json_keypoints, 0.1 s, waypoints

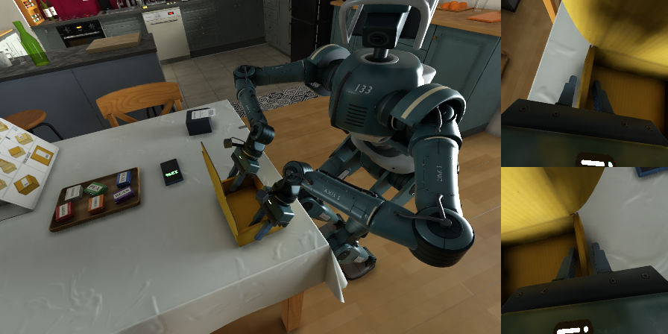R 530 -21 800, 62 3 -78, 5 -100 0, 31. L 520 188 799, 62 3 -78, 5 -100 0, 30. Base. Camera 625 580 1392, -21 -73 -66, -93 35 -9
{"right": {"points": [455.5, -25.2, 893.7, 529.2, 3.9, 800.2, 531.5, -46.5, 800.0]}, "left": {"points": [445.6, 184.9, 893.2, 521.4, 163.2, 799.3, 518.9, 213.6, 799.2]}, "base": [0.0, 0.0, 0.000]}

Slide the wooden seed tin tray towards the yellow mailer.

{"right": {"points": [435.7, -27.5, 953.0, 508.1, 2.0, 858.5, 510.5, -48.4, 858.1]}, "left": {"points": [426.8, 182.7, 943.1, 501.5, 161.6, 848.2, 498.9, 211.9, 848.4]}, "base": [0.3, 0.5, 0.000]}
